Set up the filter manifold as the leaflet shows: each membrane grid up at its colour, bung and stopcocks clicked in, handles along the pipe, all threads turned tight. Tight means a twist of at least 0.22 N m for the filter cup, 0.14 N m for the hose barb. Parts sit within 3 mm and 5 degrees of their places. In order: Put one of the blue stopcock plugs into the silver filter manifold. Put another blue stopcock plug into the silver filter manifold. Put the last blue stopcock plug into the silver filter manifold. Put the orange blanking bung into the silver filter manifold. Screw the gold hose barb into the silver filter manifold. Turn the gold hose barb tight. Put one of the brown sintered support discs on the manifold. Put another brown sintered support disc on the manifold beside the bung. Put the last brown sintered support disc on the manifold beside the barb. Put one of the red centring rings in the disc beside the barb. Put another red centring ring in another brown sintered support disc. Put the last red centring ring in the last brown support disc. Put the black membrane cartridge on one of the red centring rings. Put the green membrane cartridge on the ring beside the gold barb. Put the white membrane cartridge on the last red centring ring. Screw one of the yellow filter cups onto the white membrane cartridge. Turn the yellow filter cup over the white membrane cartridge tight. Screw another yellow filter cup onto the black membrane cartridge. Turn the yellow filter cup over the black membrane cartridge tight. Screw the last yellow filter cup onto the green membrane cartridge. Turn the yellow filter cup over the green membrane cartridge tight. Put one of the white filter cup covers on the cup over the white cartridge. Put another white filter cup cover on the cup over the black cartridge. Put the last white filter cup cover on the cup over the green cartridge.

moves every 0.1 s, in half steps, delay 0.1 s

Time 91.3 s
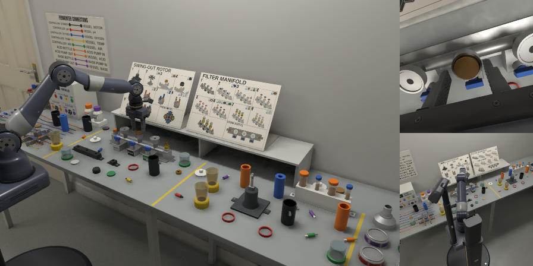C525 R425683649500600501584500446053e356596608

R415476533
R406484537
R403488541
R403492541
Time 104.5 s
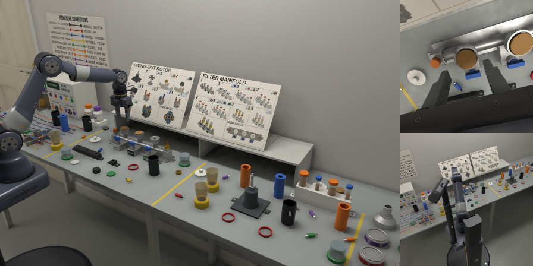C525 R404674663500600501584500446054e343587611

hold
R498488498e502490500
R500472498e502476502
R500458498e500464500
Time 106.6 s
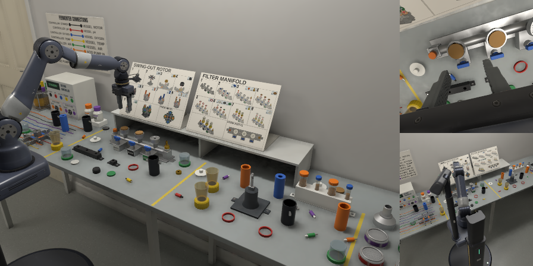C525 R410658657500600501584500446054e349571605

B494451500
B493445500
B492441500
B491437500
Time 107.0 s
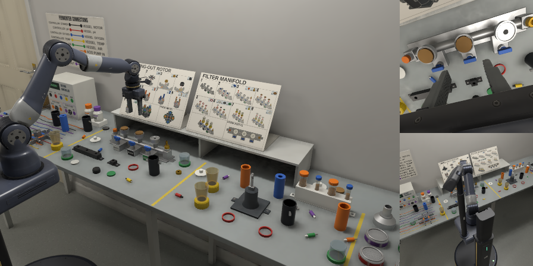C525 R427658644500600501584500446054e366571591

B491433500
B491433500
B491432500
B491431500
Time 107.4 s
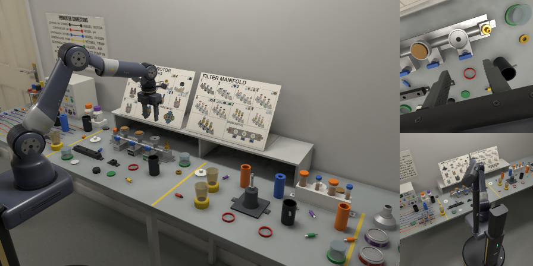C525 R450658624500600501584501446054e388571572

B491431500
B491435499
B491436499
B492440500
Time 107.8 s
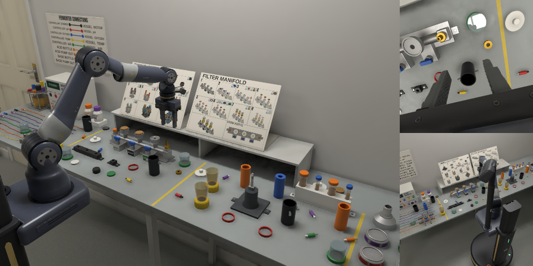C525 R473658605500600501584501446054e411571553

B493445500
B493450500
B494456500
B495463500
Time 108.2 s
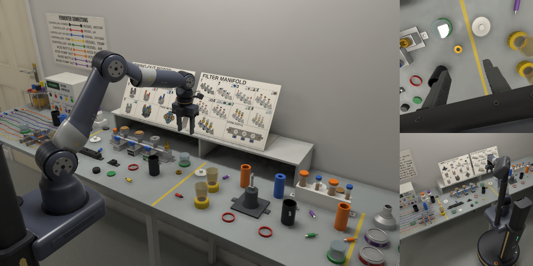C525 R492658589500600501584501446054e430571537

B496470500
B497478500
B498487500
B499494500
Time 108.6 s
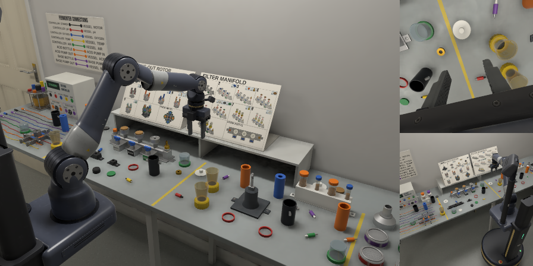C525 R503658580500600501584501446054e441571528

B501496500
B502492500
B503485500
B505478500
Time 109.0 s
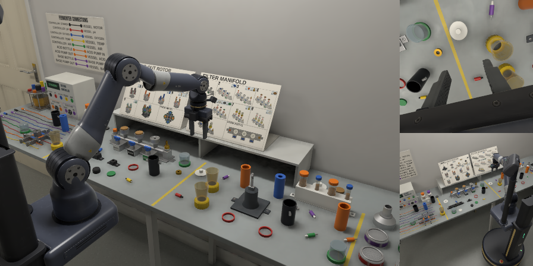C525 R505658579500600501584500446054e444571526

B506472500
B508465500
B509460500
B510455500
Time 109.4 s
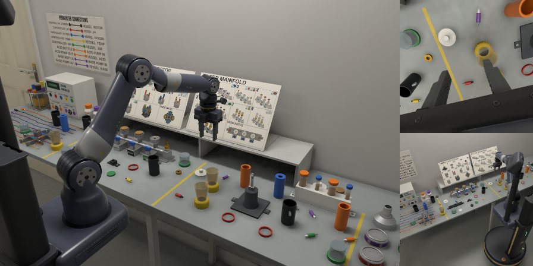C525 R516658574500600501584500446054e455571522

B511450500
B512446501
B513442501
B513438500
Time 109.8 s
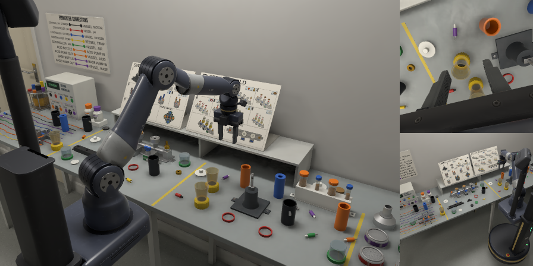C525 R537658567500600501584500446054e476571514

B514435500
B515432500
B515432500
B515431500
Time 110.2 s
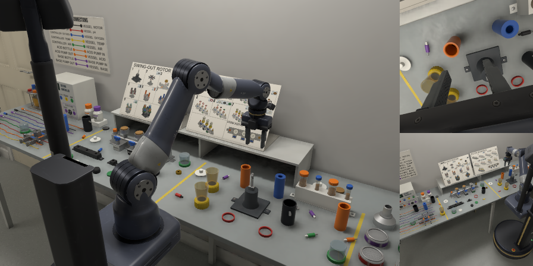C525 R565658556500600501584500446054e503571504

B515431500
B515431500
B515430500
B515432500
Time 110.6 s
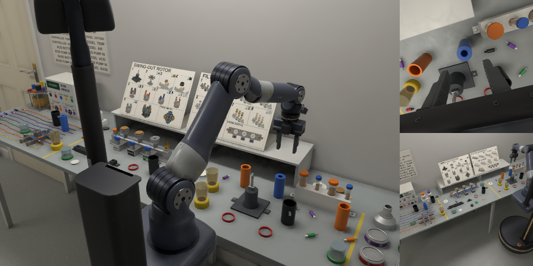C525 R594658546500600501584500446054e533571493

B514435500
B513438501
B513441501
B512446500
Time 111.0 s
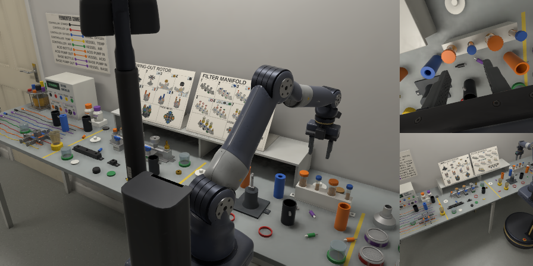C525 R622658536500600501584501446054e561571483

B511450500
B510456500
B509460500
B507465500
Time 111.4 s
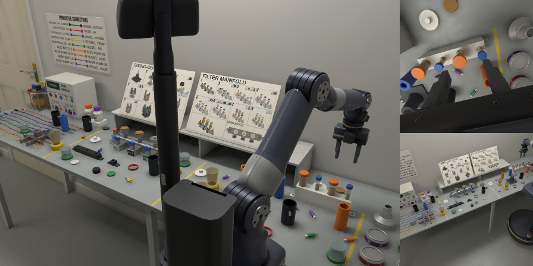C525 R643658528500600501584501446054e582571475

B506471500
B505478500
B503485500
B502492500
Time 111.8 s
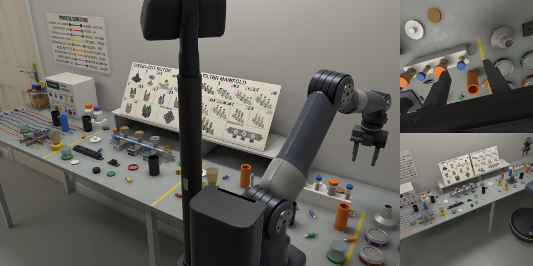C525 R656658523500600501584501446054e595571471

hold
hold
hold
hold
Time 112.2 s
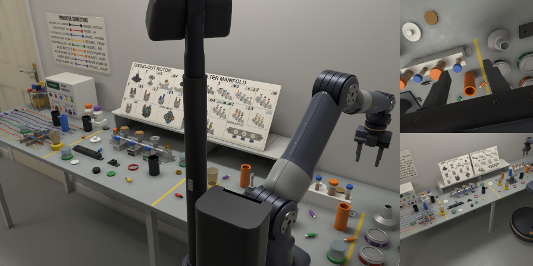C525 R658658523500600501584501446054e597571470

R499506506500502500509
R498518518500506500500
R497534534500512500500
R494548548500516500500
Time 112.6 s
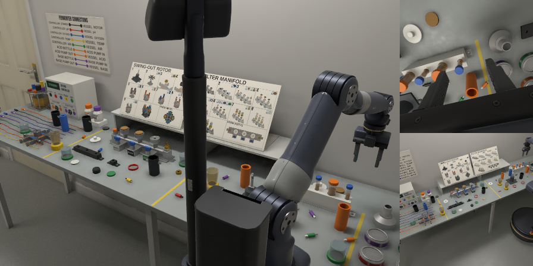C525 R658660525500600501583501445063e597573472

R493560560500518500500
R494568564500520500500
R496572565500520498500
R494574564502520498500
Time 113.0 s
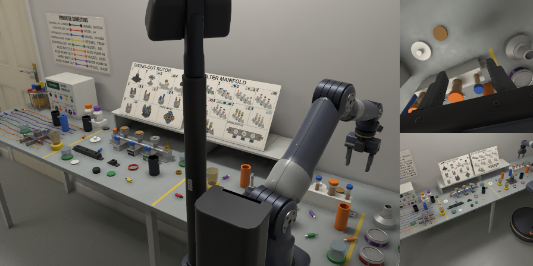C525 R657673537500600500575500434063e601582481

R493576560502520500500
R495578554502518500500
R496576546502514498500
R497568532500510498500
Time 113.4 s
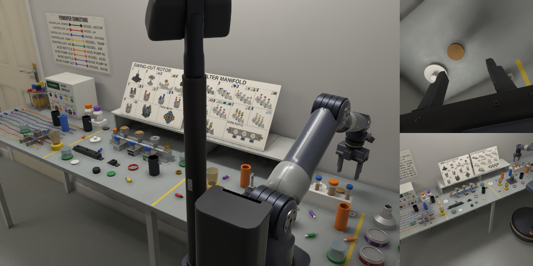C525 R656690551500600500564501423063e605597492

R498550518500506500500
R499530506
R500512500
hold
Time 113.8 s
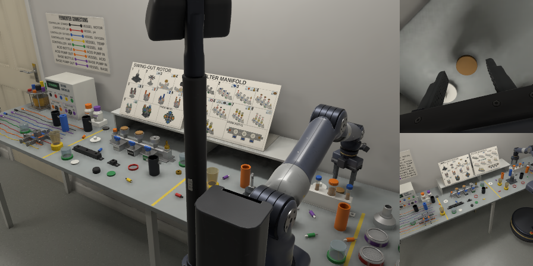C525 R655702556500600500560500420063e606606497

hold
hold
hold
R495506497
R491514494
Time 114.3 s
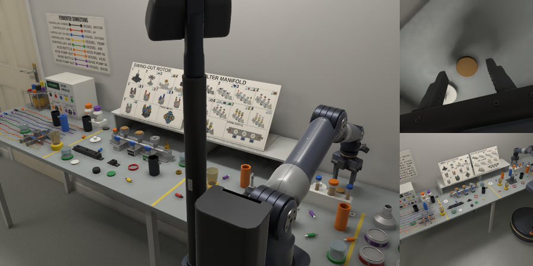C525 R655703556500600501560501420063e606607497

R490524492
R489530494
R493528494
R497520497
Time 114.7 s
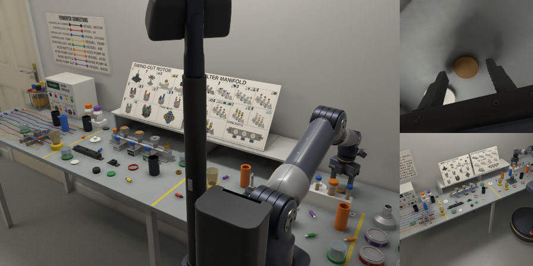C525 R653708555500600501560501420063e606607498

hold
R500502498
R500498498500500500468
hold
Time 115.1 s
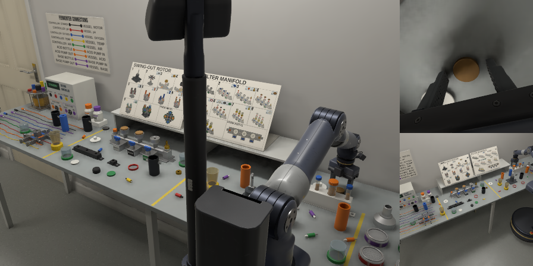C525 R653711555500600501560501420063e607609498

hold
hold
hold
hold
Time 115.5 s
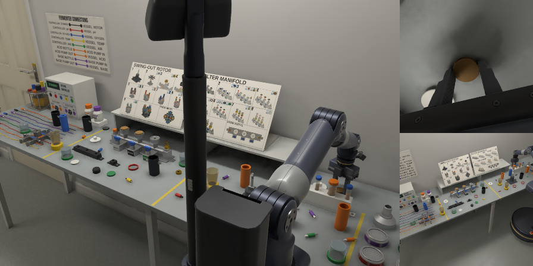C525 R653710555500600500560500420039e607609498

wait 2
R500486498
R500470498
R498444498
R498422498
